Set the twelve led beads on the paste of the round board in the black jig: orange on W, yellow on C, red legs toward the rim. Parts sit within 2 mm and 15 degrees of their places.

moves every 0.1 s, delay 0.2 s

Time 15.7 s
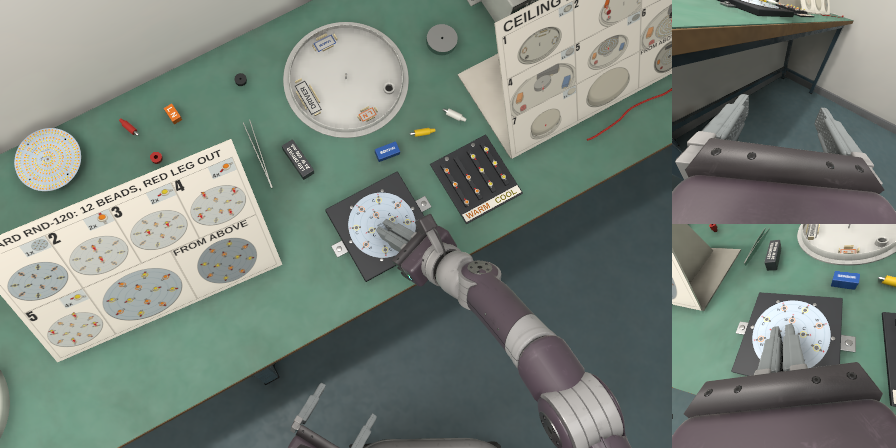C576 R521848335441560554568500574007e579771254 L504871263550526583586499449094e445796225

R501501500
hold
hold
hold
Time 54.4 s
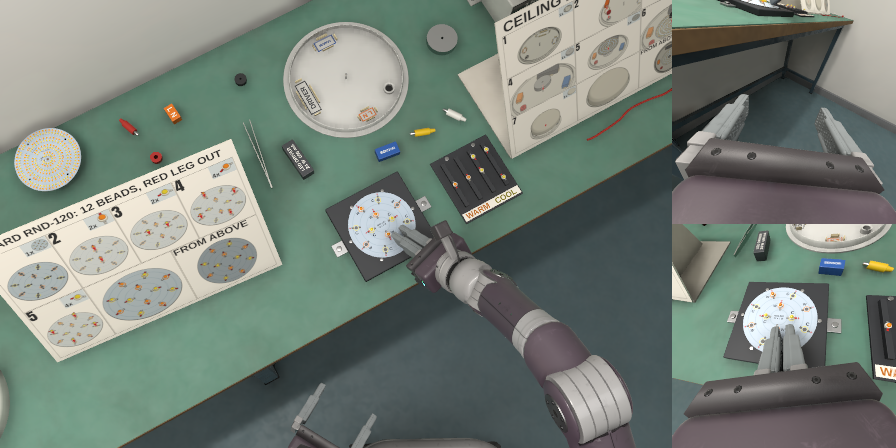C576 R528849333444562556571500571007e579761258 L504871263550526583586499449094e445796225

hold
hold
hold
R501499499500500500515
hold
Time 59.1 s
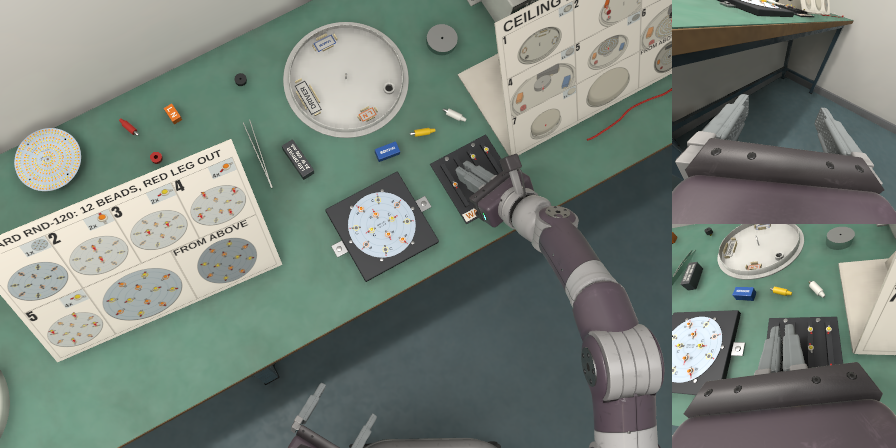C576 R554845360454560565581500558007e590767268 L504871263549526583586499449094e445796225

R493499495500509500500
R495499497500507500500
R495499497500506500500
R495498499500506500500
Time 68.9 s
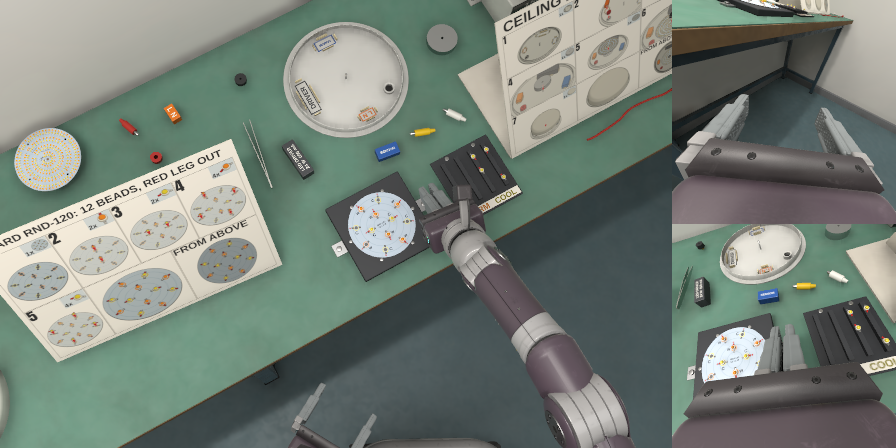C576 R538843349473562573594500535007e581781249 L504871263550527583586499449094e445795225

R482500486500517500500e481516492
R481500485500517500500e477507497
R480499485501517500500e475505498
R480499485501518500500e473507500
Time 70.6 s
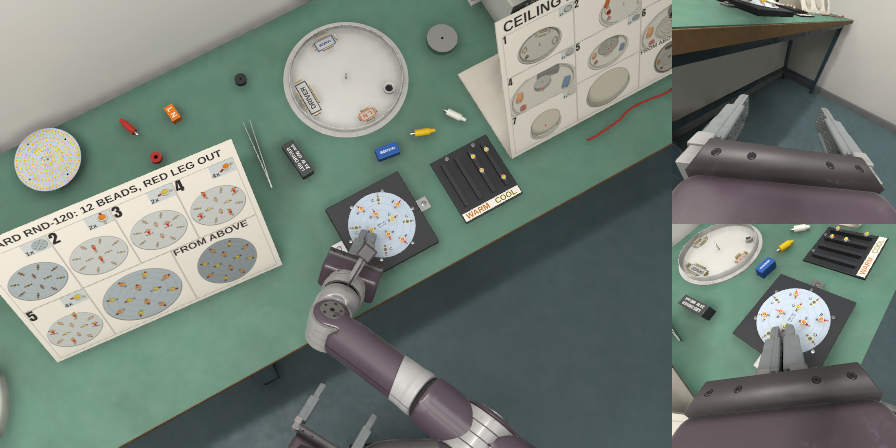C576 R514847331529561574594499465007e550800246 L504871263550526583586499449094e445795225

R502503499e499498501
R502503500
R501502500500500501500
hold
R501500499
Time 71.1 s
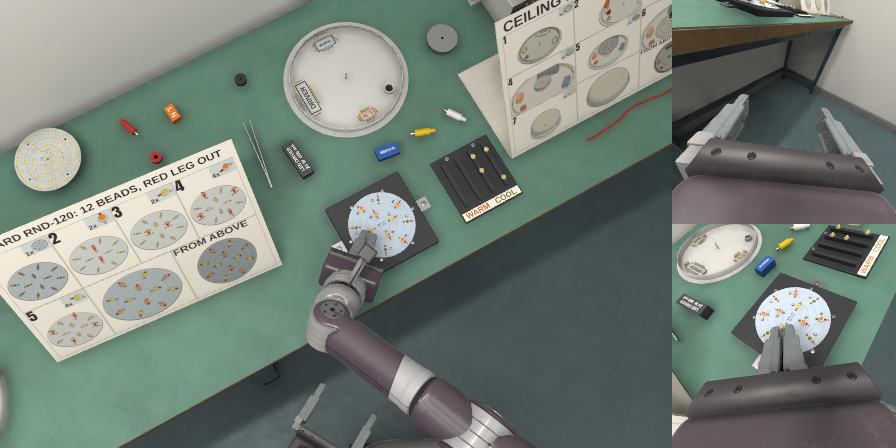C576 R514849332529561574594499465007e550800247 L504871263550526583586499449094e445796225

hold
hold
hold
R501499499500500500515
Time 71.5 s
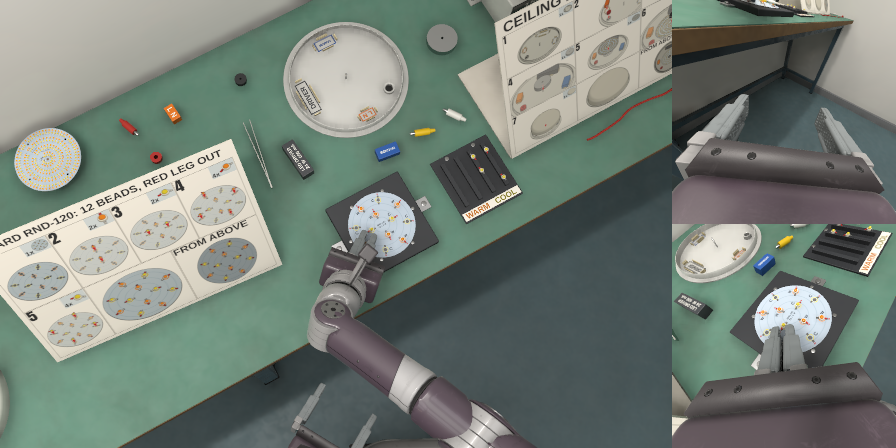C576 R514849332528561574594499465007e550800247 L504871263550526583586499449094e445796225

hold
hold
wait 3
R502494500
R504489502500499500500
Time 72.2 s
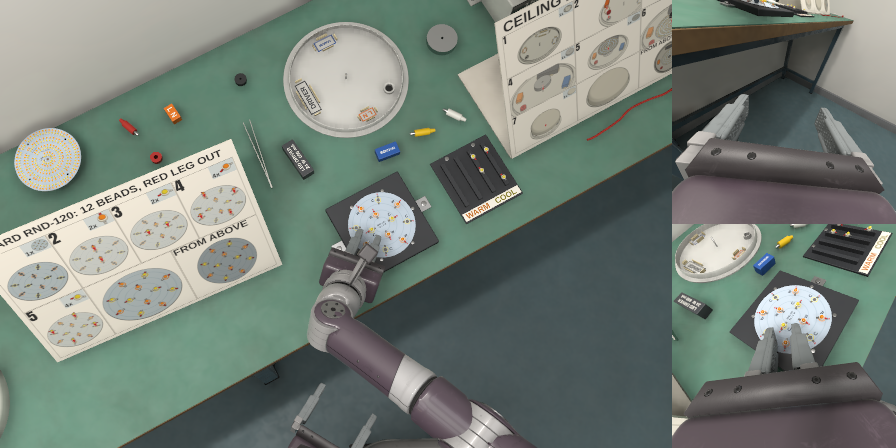C576 R514849332528562574594499465022e550800247 L504871263550526583586499449094e445796225

R513487509500496500500
R522488517500492500500
R529492524500489500500
R533496527500488500500
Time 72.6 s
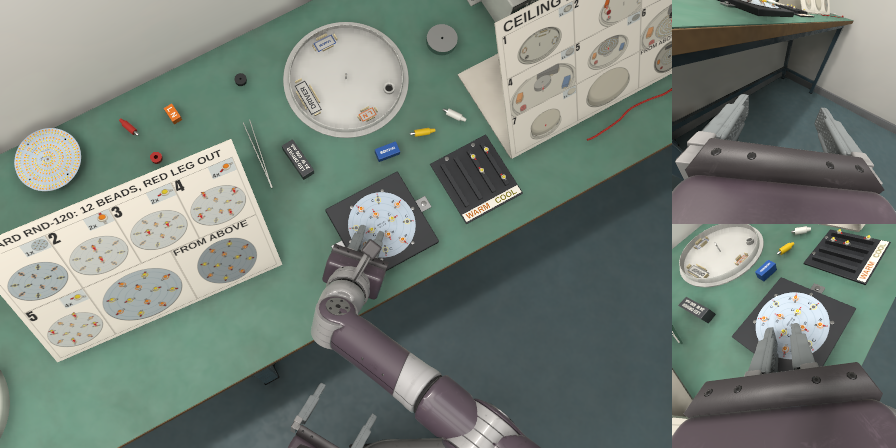C576 R518845335525562575595499469022e556795247 L504871263550526583586499449094e445796225

R535497528501487500500
R535498528501487501500
R535499528500487500500
R536499528500487500500
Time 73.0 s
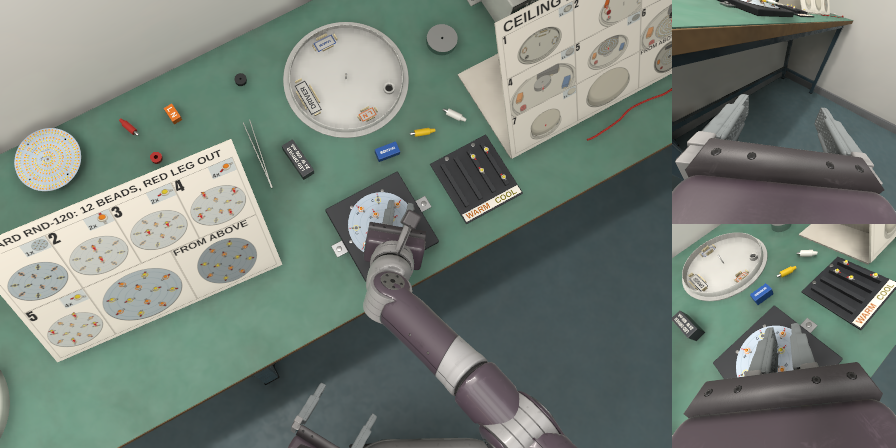C576 R532844347511561578599499487022e569789250 L504871263550526583586499449094e445796225

R535498528501488500500
R536498528501487500500
R535500527500487500500
R534502527500488501500
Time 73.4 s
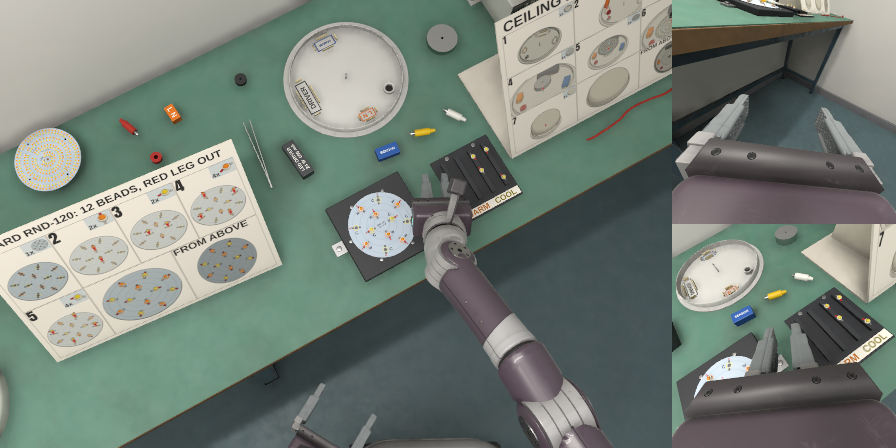C576 R547844360495561579600499507022e580785256 L504871263550526583586499449094e445796225

R529506523501490501500
R522509517501492500500
R513506509500495500500
R506502503500498500500
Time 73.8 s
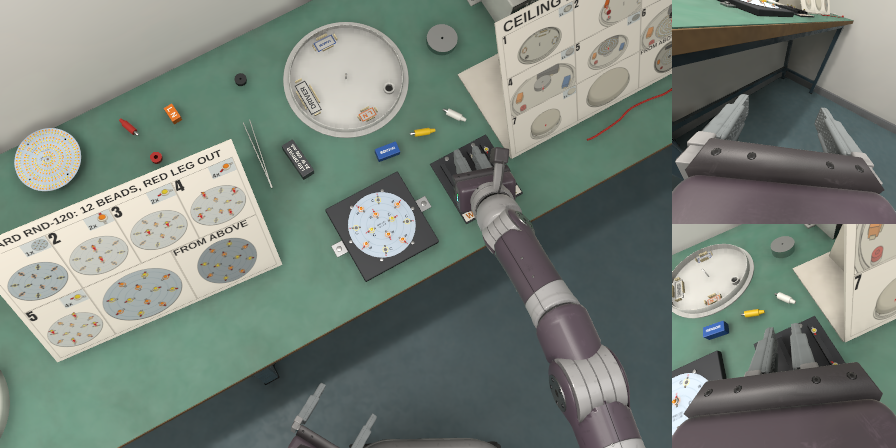C576 R560846370482561577597500523022e587776269 L504871263549527583586499449094e445796225

hold
hold
hold
R501500500
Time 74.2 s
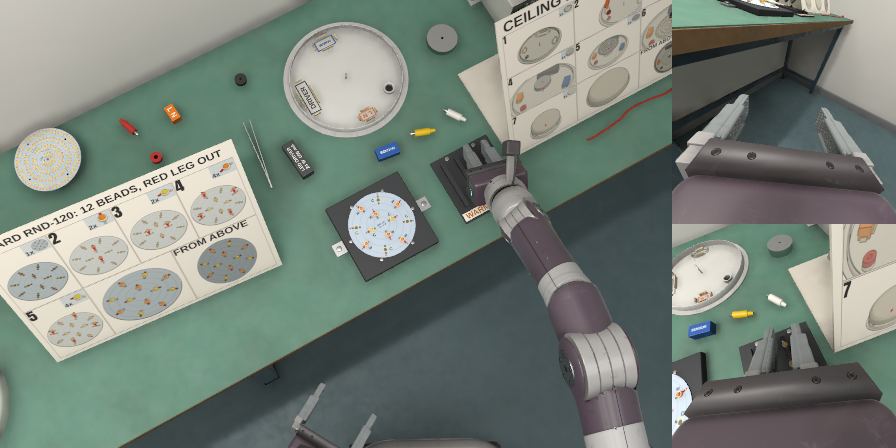C576 R562848372479561577596500526022e588775271 L504871263549526583586499449094e444796225

hold
R501499499
hold
hold
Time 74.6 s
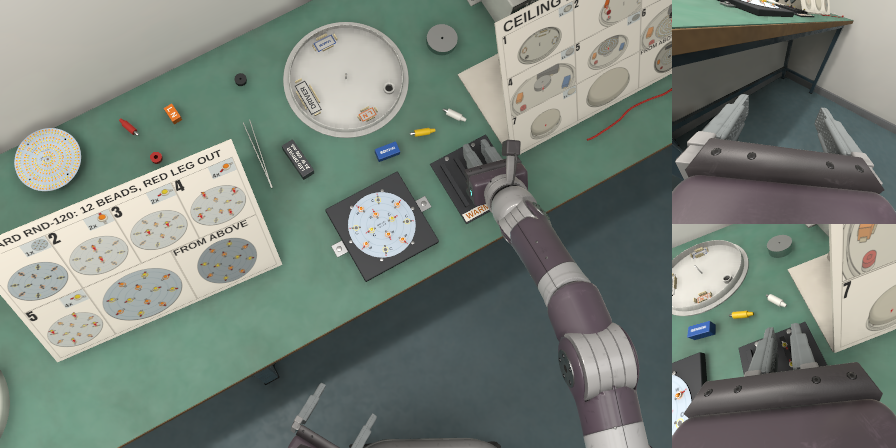C576 R562848372479561577596500526022e588775271 L504871263550526583586499449094e445796225

R499501499
R498504498
R499504498
R501503499
hold
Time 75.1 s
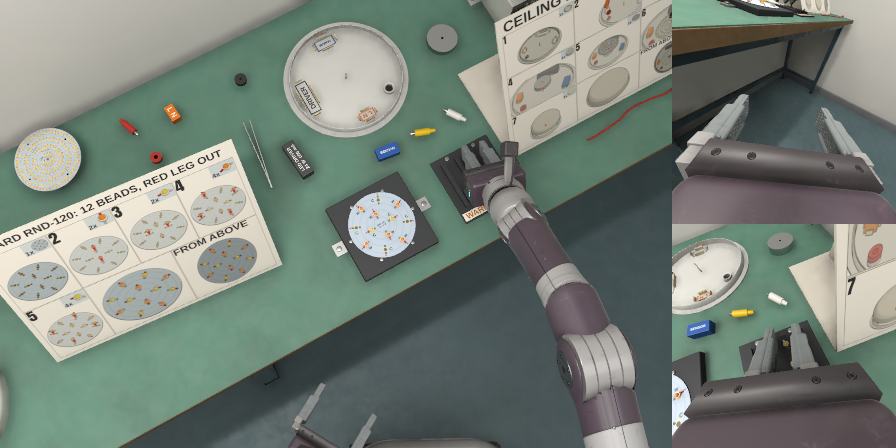C576 R561849372479561577596500526022e587777271 L504871263550526583586499449094e445796225

hold
R500500499500500500485
hold
R501499499
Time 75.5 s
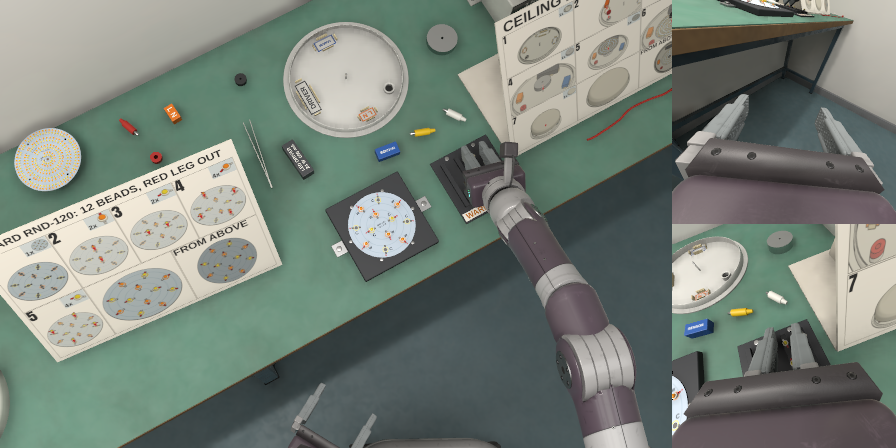C576 R562850372479561577596500526011e587777271 L504871263550526583586499449094e445796225

hold
hold
hold
R500494498500499500496
R498489497500498500500
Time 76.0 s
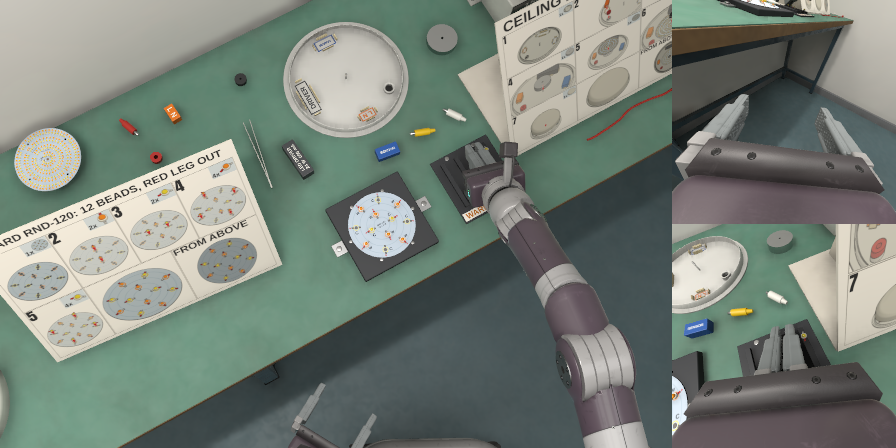C576 R562850372479561577596500526007e587777271 L504871263550526583586499449094e445796225

R494487493500494500500
R489488488501490500509
R485491483500487501500
R481493480500484501500
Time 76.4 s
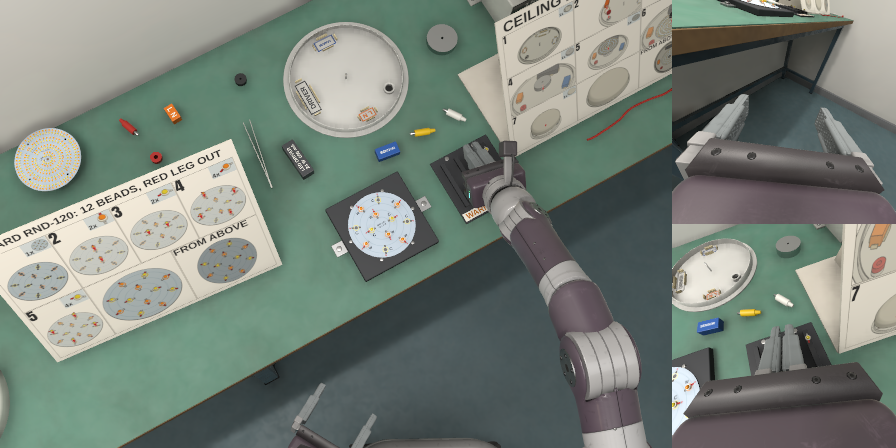C576 R559845370473561575594499534006e588771271 L504871263550526583586499449094e444796225

R480498478500483500500
R480499478500483500500
R481499479500482501500
R481500480500482501500
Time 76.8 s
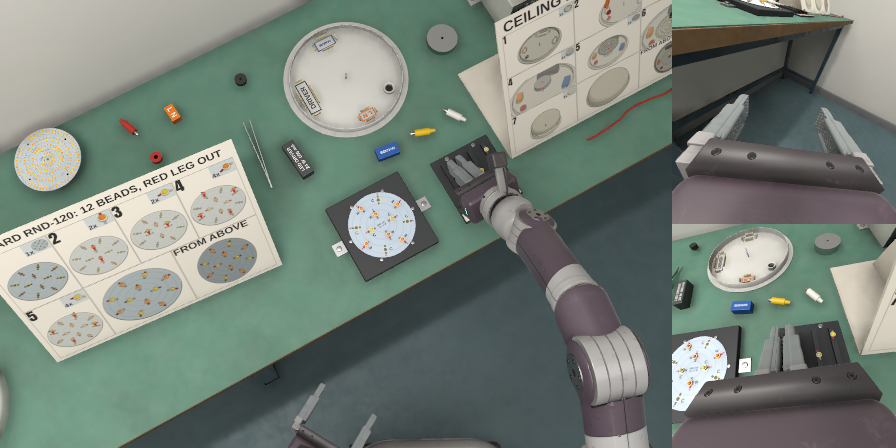C576 R550844361456561566583499556007e588767269 L504871263550526583586499449094e445796225

R481500479500483500500
R481499479500483500500
R481498479500483500500
R481500480500483500500
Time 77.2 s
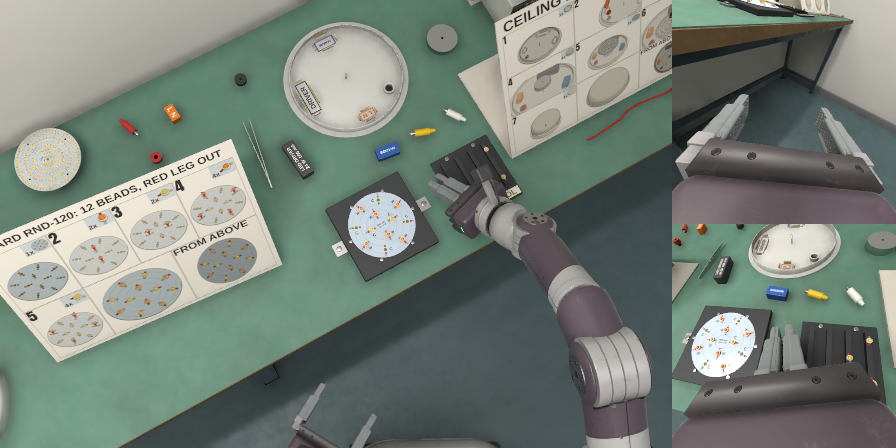C576 R541844352440561553566500575007e589766268 L504871263550526583586499449094e445796225

R481503479500483501500
R481506480500483501500
R485506483500486500500
R489505487500490500500
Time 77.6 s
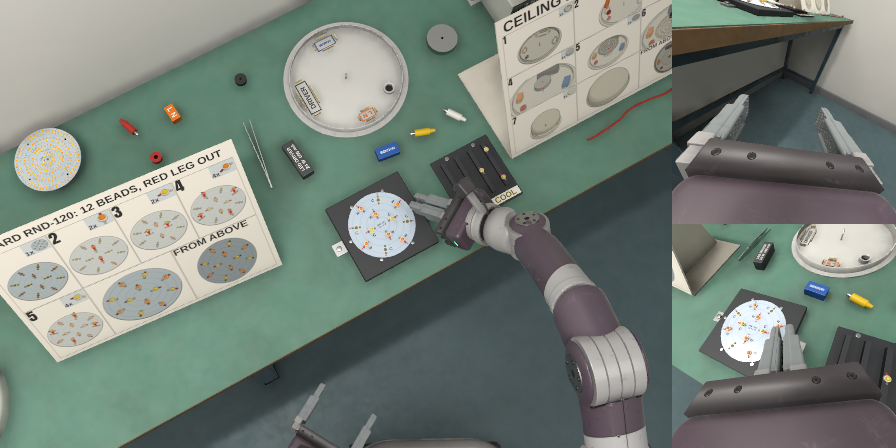C576 R533845344429561536545500589007e587768270 L504871263550526583586499449094e445796225

R494504492500494500500
R498501497500497501500
hold
R501499499500500500500
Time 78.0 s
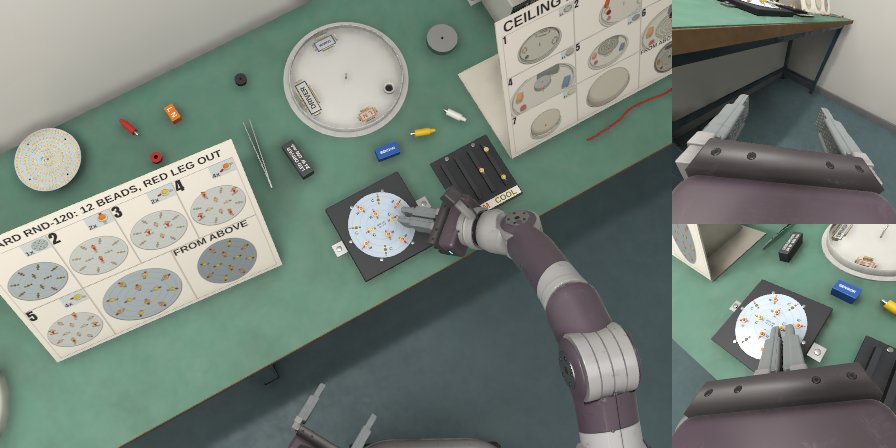C576 R529847340425560528535500593007e587770271 L504871263550526583586499449094e445796225

hold
hold
hold
R501500499
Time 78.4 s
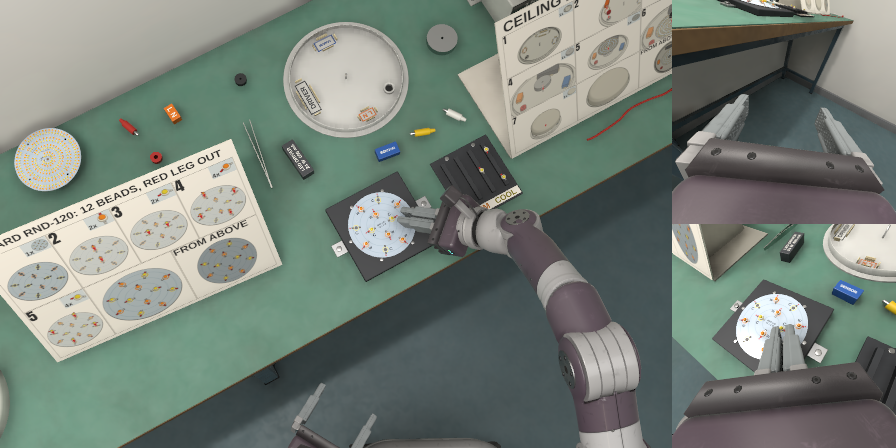C576 R529847340426561528535500594007e586770271 L504871263550526583586499449094e445796225

R501502499
R501503499
R501502499
R501501499
hold
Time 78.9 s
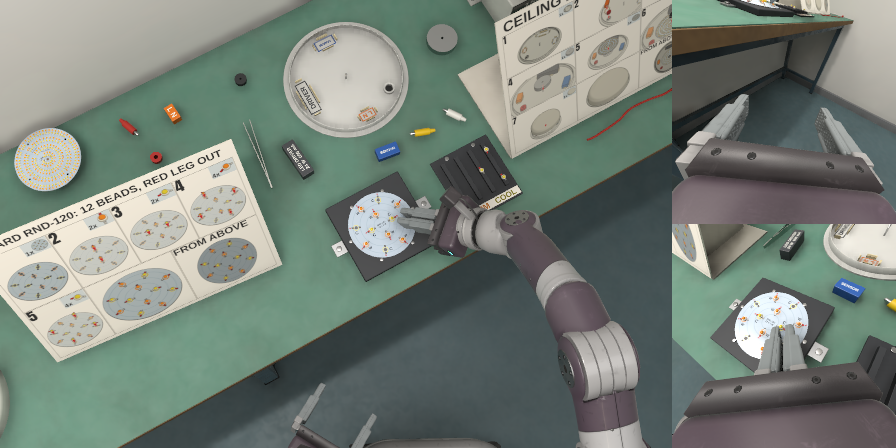C576 R529849340426561528535500594007e586771271 L504871263550526583586499449094e445796225

hold
hold
R501499499500500500515
hold
hold
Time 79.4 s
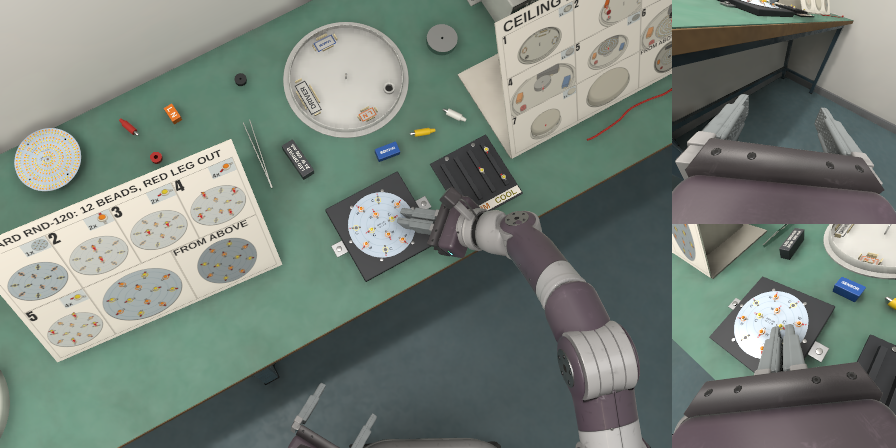C576 R529849340426561528535500593009e586771271 L504871263550526583586499449094e445796225

hold
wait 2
R502494500
R505490502500501500500
R514488509500504500500
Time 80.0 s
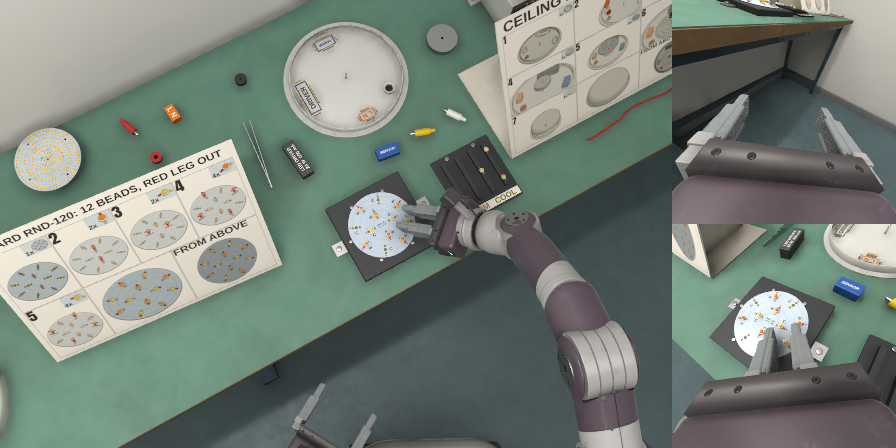C576 R529848340426561528536500593022e587771271 L504871263550526583586499449094e445796225

R523488515500507500500
R530491520500509500500
R535496524500510500500
R537499525500511500500
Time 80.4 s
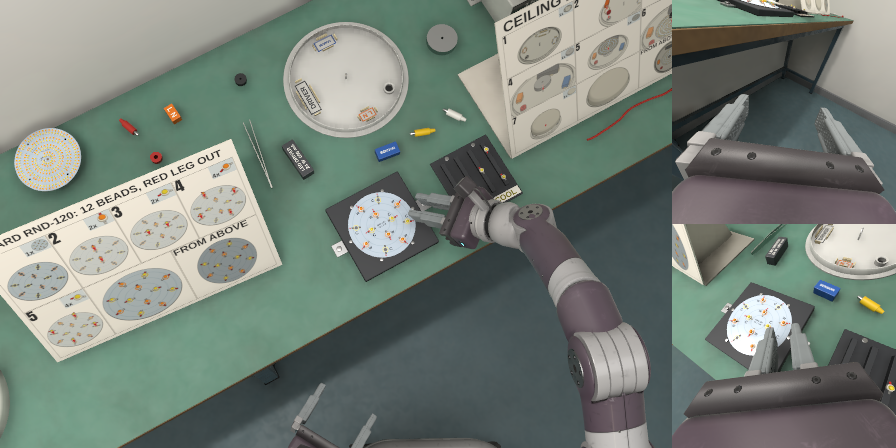C576 R538844346429561535544501590022e591769271 L504871263550526583586499449094e445796225

R537499526501512500500
R537501525501512500500
R536503524500511500500
R530506520500509500500
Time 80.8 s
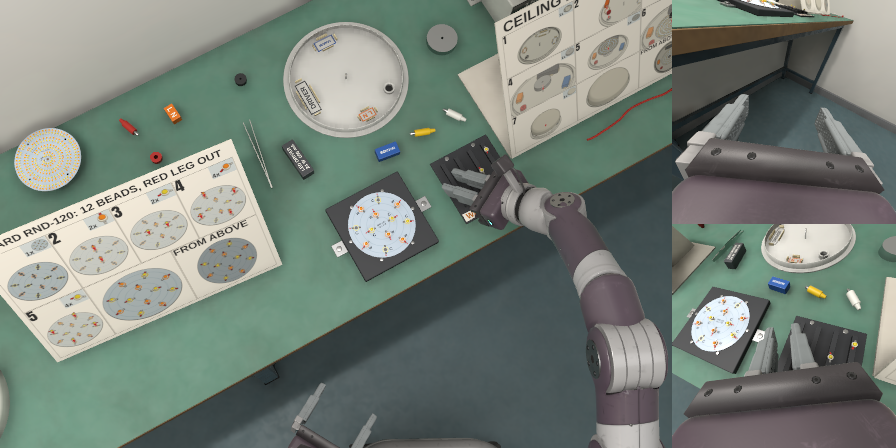C576 R554844358435561546559500581022e597771273 L504871263550526583586499449094e445796225

R522508515500507500500
R513506508
R506502503501502500500
hold
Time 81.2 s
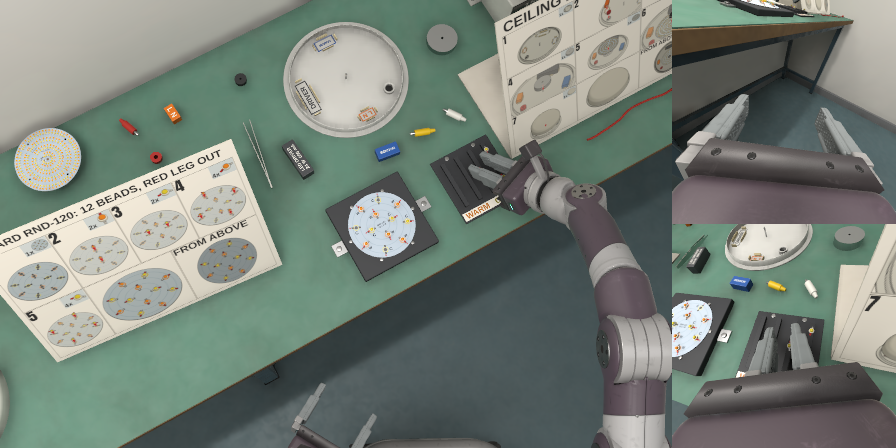C576 R564847365440561552566501575022e601776276 L504871263549527583586499449094e444796225

R501499499
hold
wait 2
R500501498
R499504498
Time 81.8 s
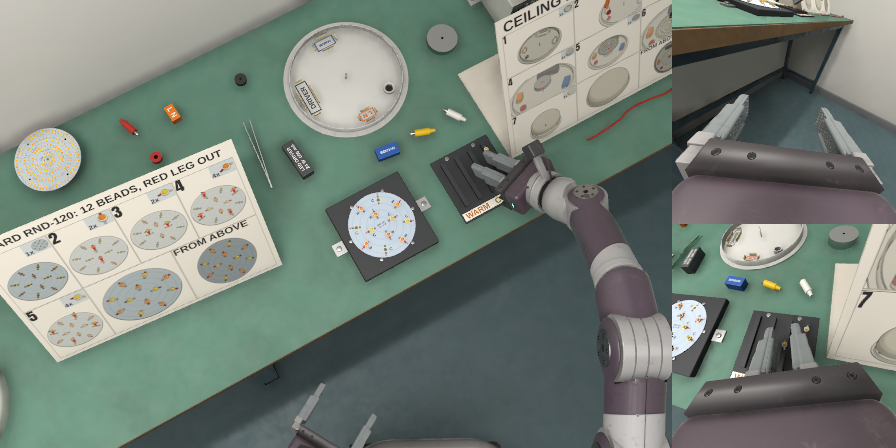C576 R564848365441561553567500574022e601776276 L504871263550526583586499449094e445796225

R500505498
R500504499
hold
hold
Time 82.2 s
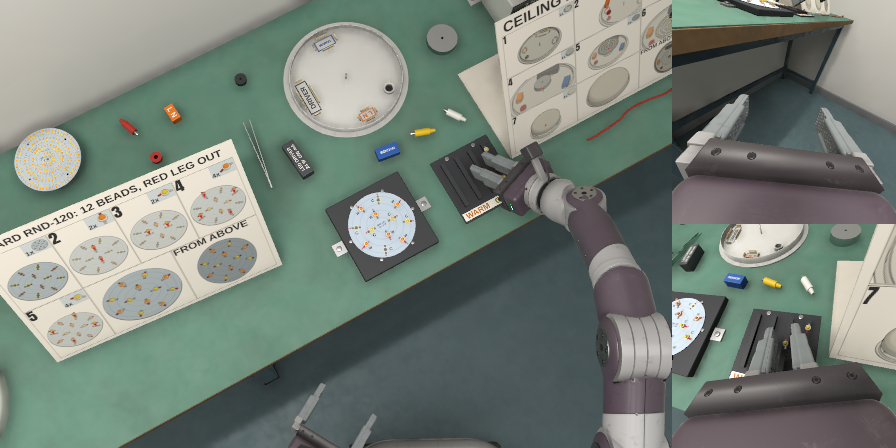C576 R564850365441561553567500574022e601777276 L504871263550526583586499449094e445796225

R501499498500500500486
hold
R501499499
hold
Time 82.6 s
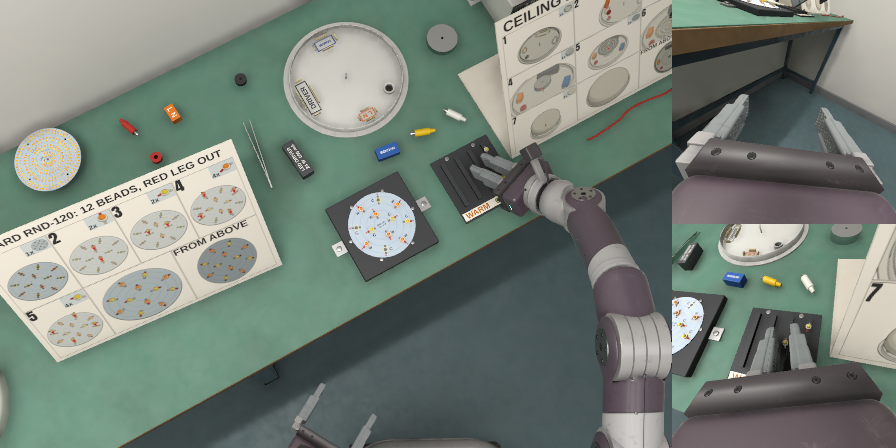C576 R564850365441561553567500574007e601777276 L504871263550526583586499449094e444796225

hold
hold
R499494499
R496489498500501500500
R487487495500505500500
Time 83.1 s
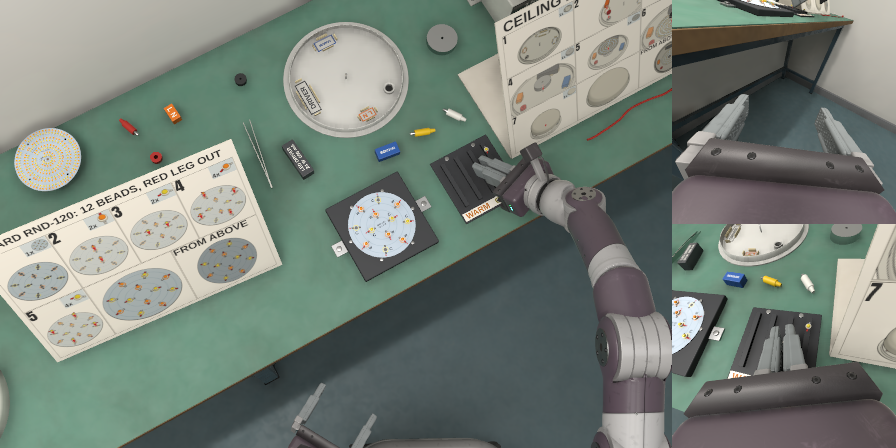C576 R564849365441561553567500574007e601776276 L504871263550527583586499449094e445796225

R477488492500508500500
R469490490500511500500
R464492489500513500500
R462496488500513500500
